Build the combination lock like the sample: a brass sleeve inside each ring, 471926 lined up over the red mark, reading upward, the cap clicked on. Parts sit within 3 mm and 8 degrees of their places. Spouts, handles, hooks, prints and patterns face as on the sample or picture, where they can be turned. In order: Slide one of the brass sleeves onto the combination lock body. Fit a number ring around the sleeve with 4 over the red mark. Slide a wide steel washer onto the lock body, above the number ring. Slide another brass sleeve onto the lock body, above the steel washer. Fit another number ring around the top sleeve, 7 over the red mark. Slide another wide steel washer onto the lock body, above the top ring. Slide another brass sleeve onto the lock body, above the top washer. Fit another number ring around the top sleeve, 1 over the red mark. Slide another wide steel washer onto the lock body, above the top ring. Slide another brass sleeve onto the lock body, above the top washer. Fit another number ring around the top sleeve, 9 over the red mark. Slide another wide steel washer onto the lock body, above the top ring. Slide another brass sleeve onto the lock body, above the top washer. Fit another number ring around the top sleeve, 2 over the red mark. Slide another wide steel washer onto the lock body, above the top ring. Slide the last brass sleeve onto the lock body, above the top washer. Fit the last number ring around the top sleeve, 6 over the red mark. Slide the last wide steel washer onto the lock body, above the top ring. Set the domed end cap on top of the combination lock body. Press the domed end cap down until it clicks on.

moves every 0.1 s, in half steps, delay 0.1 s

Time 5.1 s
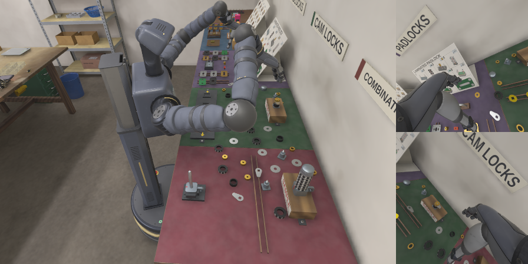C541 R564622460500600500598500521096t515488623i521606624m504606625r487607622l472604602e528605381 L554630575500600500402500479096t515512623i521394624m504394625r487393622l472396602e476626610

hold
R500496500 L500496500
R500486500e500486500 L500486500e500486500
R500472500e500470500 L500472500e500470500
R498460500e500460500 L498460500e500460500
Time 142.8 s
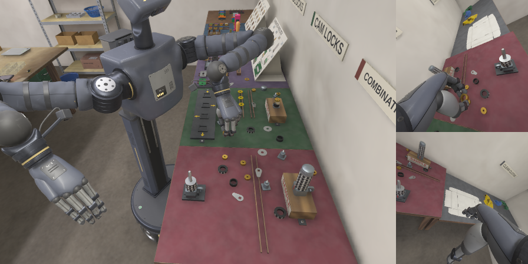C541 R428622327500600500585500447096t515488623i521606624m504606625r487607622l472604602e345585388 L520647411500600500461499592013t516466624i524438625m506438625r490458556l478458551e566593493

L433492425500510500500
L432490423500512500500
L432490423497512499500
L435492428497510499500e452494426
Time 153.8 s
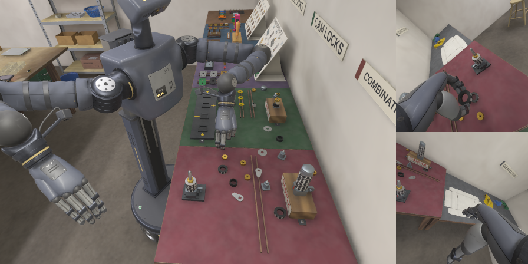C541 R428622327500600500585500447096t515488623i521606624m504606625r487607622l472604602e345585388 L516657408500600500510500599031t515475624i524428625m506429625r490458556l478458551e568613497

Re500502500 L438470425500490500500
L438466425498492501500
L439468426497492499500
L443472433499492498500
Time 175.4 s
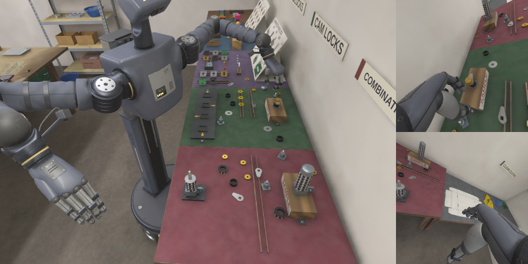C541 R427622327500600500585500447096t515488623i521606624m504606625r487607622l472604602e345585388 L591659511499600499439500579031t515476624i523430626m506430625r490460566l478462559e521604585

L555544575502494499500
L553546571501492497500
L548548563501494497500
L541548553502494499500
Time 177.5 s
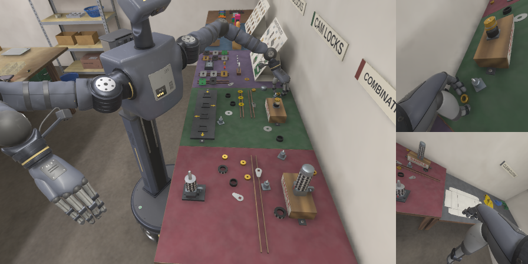C541 R427622327500600500585500447096t515488623i521606624m504606625r487607622l472604602e345585388 L611687537500600500433500574031t515476624i523430626m506430625r490460566l478462559e529606581

Lt500489500i500512500m500512500
Lt500495499i500503499m500502499
Lt501491497i500506498m500504498r500500498l501499498
Lt501488497i499505498m500505498r500500497
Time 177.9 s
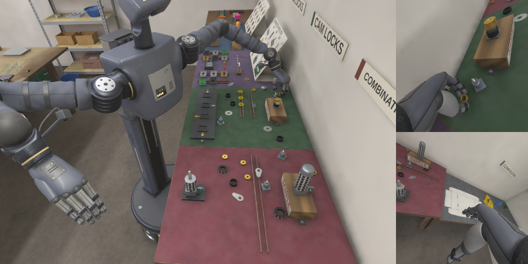C541 R427622327500600500585500447096t515488623i521606624m504606625r487607622l472604602e345585388 L611687537500600500433500574018t515469624i523437625m506436625r490460566l478461559e529606581

Li499506499m500506499r500500497l501499497
Lt500491498r500500497
Lr500500497l500500498
Lr500500497l500500498
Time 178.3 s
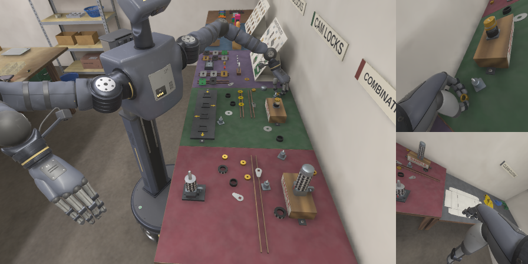C541 R427622327500600500585500447096t515488623i521606624m504606625r487607622l472604602e345585388 L611687537500600500433500574014t515467624i523438625m506437625r490460562l479460556e529606581

Lr500500497l500500498
hold
L500500500r500499497l500499498
L500494500
L500486500
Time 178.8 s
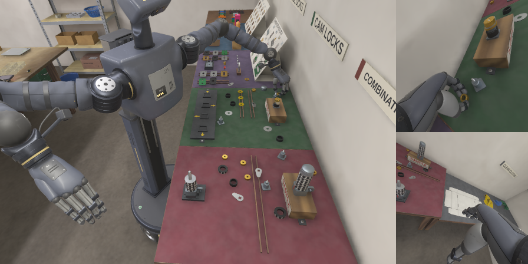C541 R427622327500600500585500447096t515488623i521606624m504606625r487607622l472604602e345585388 L611687537500600500433500574014t515467624i523438625m506437625r490459558l478460553e529606581

L499472498r500499499l500499499
L494458494
L486444483e476500515
L475434468500502500500r499499499
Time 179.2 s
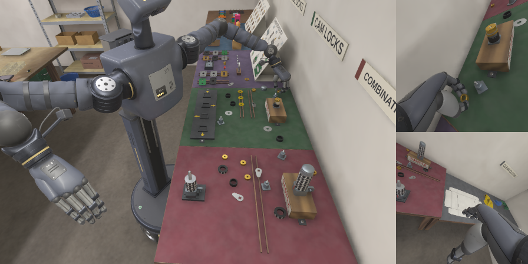C541 R428622327500600500585500447096t515488623i521606624m504606625r487607622l472604602e345585388 L611681537500600500433500574014t515467624i523438625m506437625r490458557l478459551e527606582

L464434451500504500500
L452440437500506500500
L446446427500508500500
L443454426500508500500
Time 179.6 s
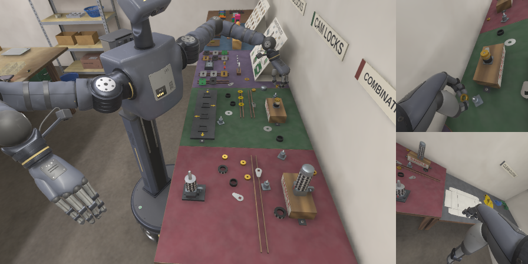C541 R427622327500600500585500447096t515488623i521606624m504606625r487607622l472604602e345585388 L603667526500600500435500576014t515467624i523438625m506437625r489457556l478458551e522605585

L441462423498508501500
L440468421498508501500
L439478419500508500500e513506495
L439486417500508500500
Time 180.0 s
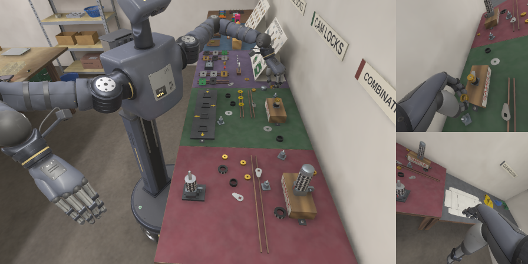C541 R427622327500600500585500447096t515488623i521606624m504606625r487607622l472604602e345585388 L590658509500600500440500580014t515467624i523438625m506437625r489457556l478458551e521603585

L436490417499508503500
L437492418499508503500
L439492417500506500500
L438492416500506500500
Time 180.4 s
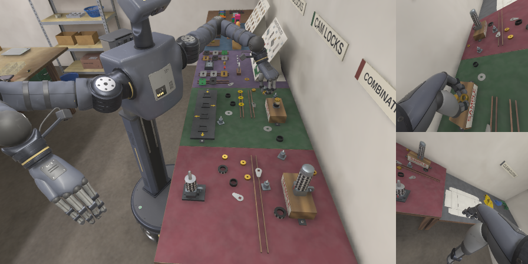C541 R427622327500600500585500447096t515488623i521606624m504606625r487607622l472604602e345585388 L576655491500600500445500583014t515467624i523438625m506437625r489457556l478458551e527604582

L436492417498508501500
L437492418498508501500
L437492418500508500500
L438490416500508500500
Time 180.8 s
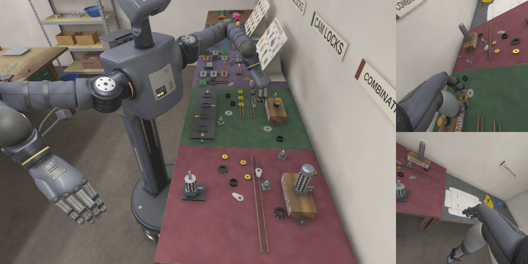C541 R427622327500600500585500447096t515488623i521606624m504606625r487607622l472604602e345585388 L562654472500600500449500586014t515467624i523438625m506437625r489457556l478458551e540606573

L438490416498508501500
L438492416498508501500e571504401
L436492417500508500500
L437490418500508500500
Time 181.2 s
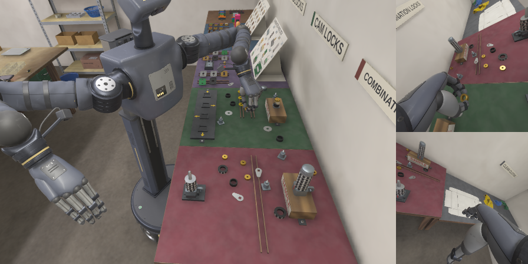C541 R428622327500600500585500447096t515488623i521606624m504606625r487607622l472604602e345585388 L548652453500600500455500589014t515467624i523438625m506437625r489457556l478458551e556609554

L437492418500508500500
L438490416500508500500m499506498
L438490416500508500500e525492367
L436492417500508500500e514490371
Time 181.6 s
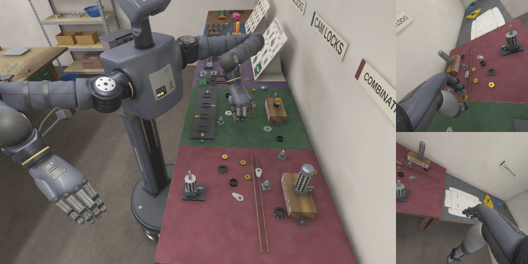C541 R428622327500600500585500447096t515488623i521606624m504606625r487607622l472604602e345585388 L534650435500600500460500592014t515467624i523438625m506437625r489457556l478458551e567610526

L435492419498508501500e499490375
L437490418498508501500
L437490418500508500500
L436490417499508498500
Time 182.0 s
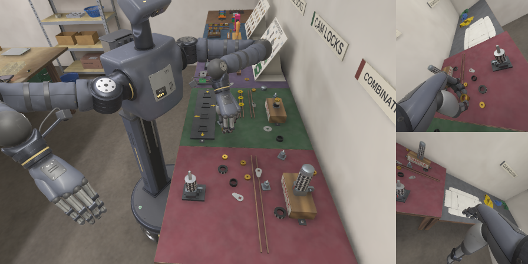C541 R427622327500600500585500447096t515488623i521606624m504606625r487607622l472604602e345586388 L519648416500600500466500594013t515467624i523438625m505438625r489457556l478458551e568607498

L436492417497508499500
L437492418498508501500
L437492418500508500500e454490409
L439490419500508500500e448484414
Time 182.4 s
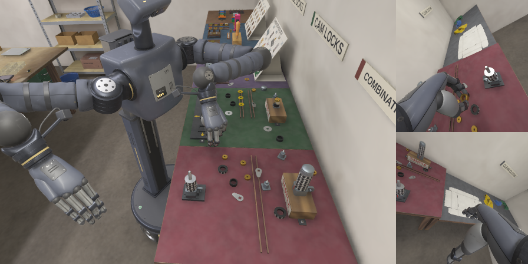C541 R427622327500600500585500447096t515488623i521606624m504606625r487607622l472604602e345586388 L505646398500600500472500596013t515467624i523438625m505438625r489457556l478458551e560606473

L442492424498506501500
L448494435498506501500
L460494449498506501500e463476458
L473494463497504499500e470464471
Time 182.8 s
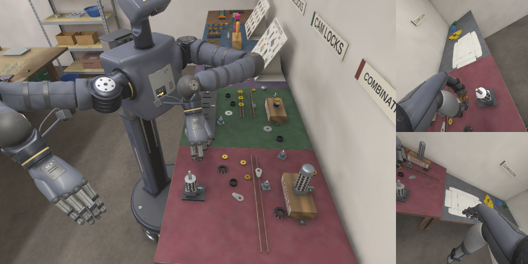C541 R427623327500600500585500447096t515488623i521606624m504606625r487607622l472604602e345585388 L492644381500600501477499597013t515467624i523438625m505438625r489457556l478458551e549604456

L484496479e481478483
L492498490
L498498496
hold
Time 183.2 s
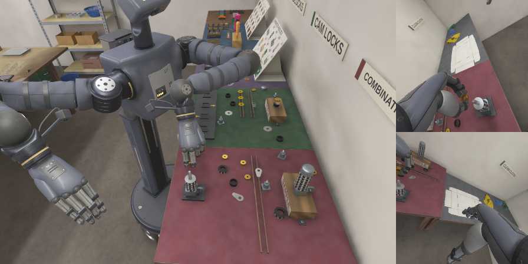C541 R427622327500600500585500447096t515488623i521606624m504606625r487607622l472604602e345585388 L488644375500600500478500598013t515467624i523438625m505438625r489457556l478458551e544599452

hold
hold
L499516503
L499530503
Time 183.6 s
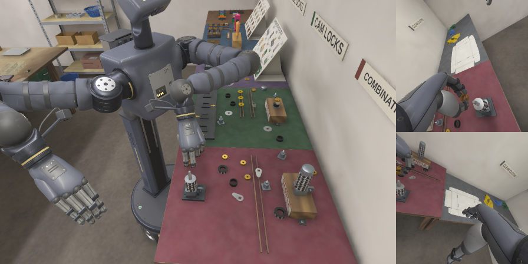C541 R427622327500600500585500447096t515488623i521606624m504606625r487607622l472604602e345585388 L488644375500600499478501598013t515467624i523438625m505438625r489457556l478458551e544599452

L499538503
L501540502
L500532500
L500522500
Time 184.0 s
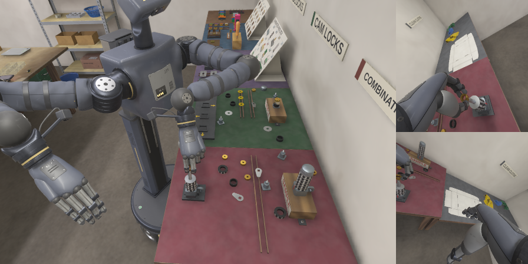C541 R427622327500600500585500447096t515488623i521606624m504606625r487607622l472604602e345585388 L488652375500600500478500598013t515467624i523438625m505438625r489457556l478458551e545604452

L500514500
L500512500
L500510500
L500512500
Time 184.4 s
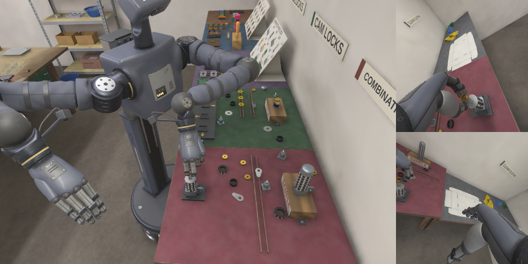C541 R427622327500600500585500447096t515488623i521606624m504606625r487607622l472604602e345585388 L487656375500600500478500598013t515467624i523438625m505438625r489457556l478458551e545606452

L501520502
L501528502
L500530500t499492498m501504498
L500526500
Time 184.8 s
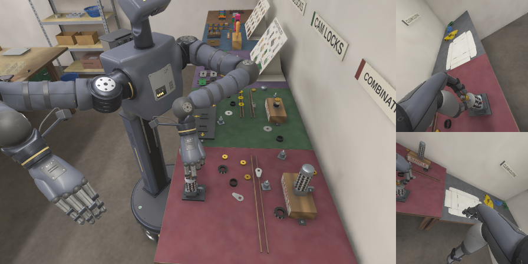C541 R427622327500600500585500447096t515488623i521606624m504606625r487607622l472604602e345585388 L488661375500600500478500598013t515467624i523438625m505438625r489457556l478458551e545609452

L500516500e497524499
L500508500e498528501
Le502518504
hold
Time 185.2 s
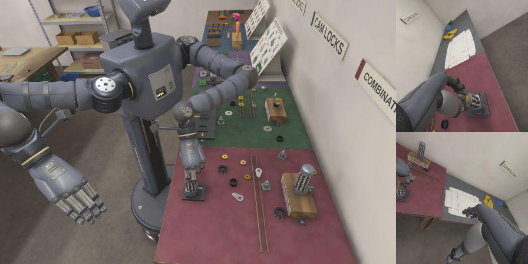C541 R427622327500600500585500447096t515488623i521606624m504606625r487607622l472604602e345585388 L487664375500600500478500598014t514467624i523439625m506438625r489457556l478458551e544614452

Lt502491497
hold
Lt501493498i500503499m500504498
Lt500498500i500501500m500501500
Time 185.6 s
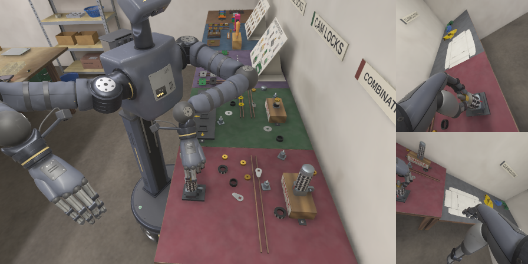C541 R427622327500600500585500447096t515488623i521606624m504606625r487607622l472604602e345585388 L487664375500600499478501598014t514467624i523439625m506438625r489457556l478458551e545614452

L500498500t499501500i500499500m500499500
L500494500t499502500i499498500m500498500
L500486500t500503500i500497500m500497500
L501474502t500504500i500496500m500496500
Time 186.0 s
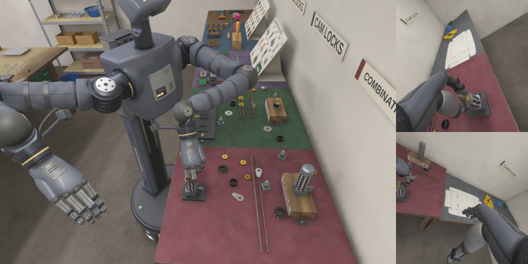C541 R427622327500600500585500447096t515488623i521606624m504606625r487607622l472604602e345585388 L488663375500600500478501598018t514469624i523437625m506436625r489457556l478458551e544614452

L501460502t501512500i500488500m500488500r500500503l500501501
L508442507500502500500t501514500i500486500m500487500r500501504l501502505
Re500500500 L518436515500506500500r501502507l500501504e520450519
L543468536500514500500r500501504e542464548
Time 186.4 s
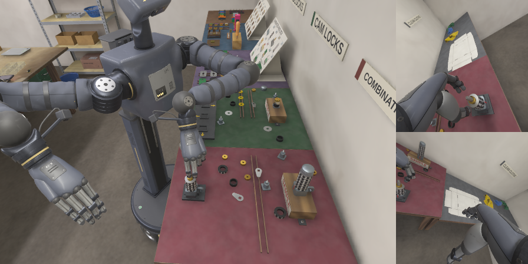C541 R427622327500600500585500447096t515488623i521606624m504606625r487607622l472604602e345585388 L489653376500600499480501598043t514482624i524424625m506423625r490458560l478460554e545610453

L567508555500522500500r500499503l500500502
L571542559501522502500r500500502
L567562555501520502500r500500502
L562570550502520499500l501500502
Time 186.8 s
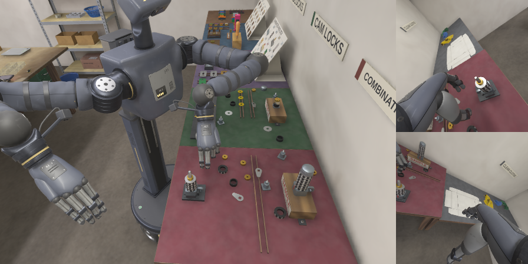C541 R428622327500600500585500447096t515488623i521606624m504606625r487607622l472604602e345585388 L502656387500600499494501600049t515485624i524421625m506421625r490459564l478460557e557608467

L557570549502520499500r500501501e534532582
L553566546500518500500r500501501e525524575
L547560540500514500500r500501501e518526566
L536550528501510502500l500501501e510526547
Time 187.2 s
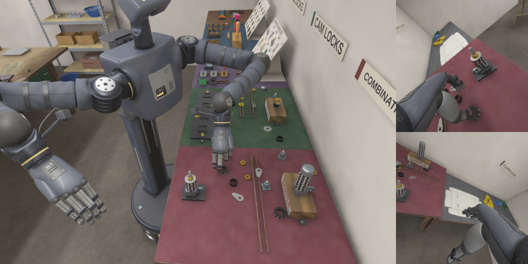C541 R427622327500600500585500447096t515488623i521606624m504606625r487607622l472604602e345585388 L515671398500600500509500600049t515485624i524421625m506421625r490460565l479460559e564616485

L523538517500508500500e505518529
L511526508e502506512
L504514503e500504504
hold
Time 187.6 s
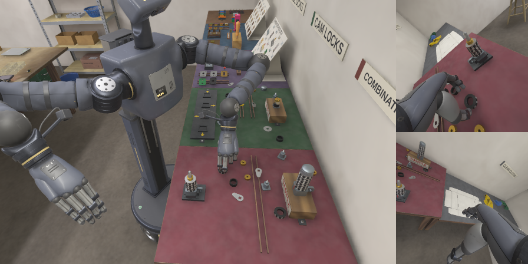C541 R427622327500600500585500447096t515488623i521606624m504606625r487607622l472604602e345585388 L519679401500600500514500599049t515485624i524421625m506421625r490460566l478461559e566620492

L501500502
hold
hold
hold
L500514500
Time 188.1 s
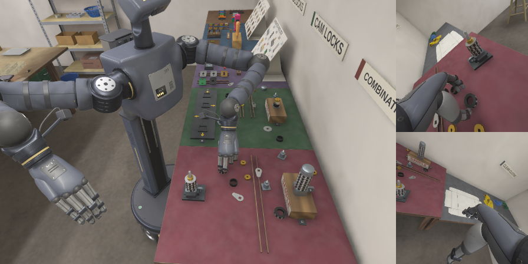C541 R428622327500600500585500447096t515488623i521606624m504606625r487607622l472604602e345585388 L519679401500600500513500599049t515485624i524421625m506421625r490460566l478461560e566621493

L498526501
L498528501
L500524500
L501520502
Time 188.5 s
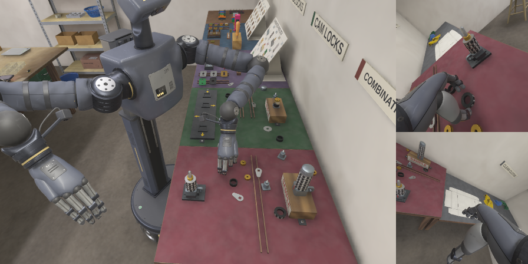C541 R428622327500600500585500447096t515488623i521606624m504606625r487607622l472604602e345585388 L519684401500600500513500599049t515485624i524421625m506421625r490460566l478461560e565623493

L501514502
L500508500
hold
L500500500
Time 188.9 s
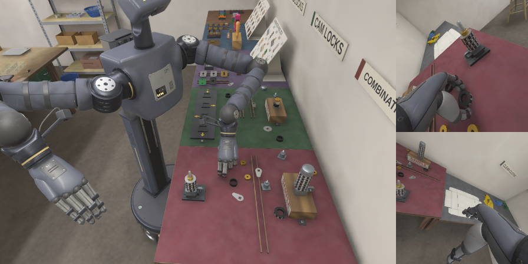C541 R427622327500600500585500447096t515488623i521606624m504606625r487607622l472604602e345585388 L519687401500600500513500599049t515485624i524421625m506421625r490460566l478461560e565625493

hold
Lt501496500i500504500m500504500
Lt500489500i500511500m500511500
Lt501495500i500502500m500501500
Lt501489498i500504499m500503499r500500498l501499498
Lt501485497i499506499m500505499r500500497
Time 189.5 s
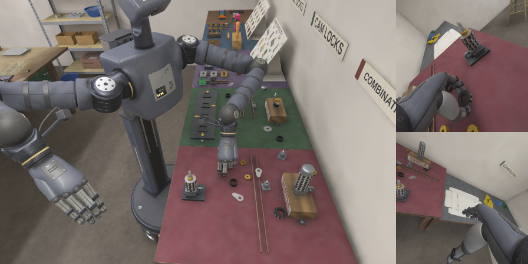C541 R427622327500600500585500447096t515488623i521606624m504606625r487607622l472604602e345585388 L519687401500600500513500599036t515479624i524428625m506428625r490460566l478461560e565625493

Lm500507499r500500497l501499497
Li499508499r500500497
Lt500493499i500506499m500504499r500500497l500500498
Li500505499r500500497l500500498
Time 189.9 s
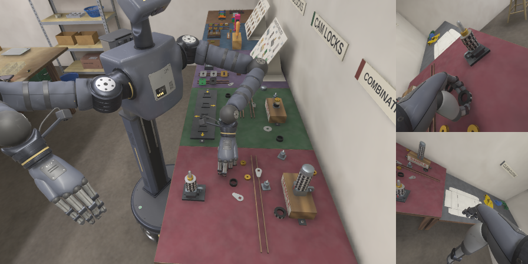C541 R427622327500600500585500447096t515488623i521606624m504606625r487607622l472604602e345585388 L519687401500600500513500599032t515475624i523428625m506428625r490460563l479460556e565625493

Lr500500497l500500498
L500494500r500499497l500499498
L500486500
L499472498t501492498r500499498l500499498
